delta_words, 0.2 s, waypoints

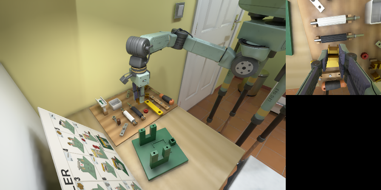R -20 418 506, 0 100 1, -53 -1 85, 21. Base. Camera 532, -1 62 78, 100 1 0

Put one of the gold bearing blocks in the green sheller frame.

R right 9 up 17 near 45 cw 2 close 21 B500500500
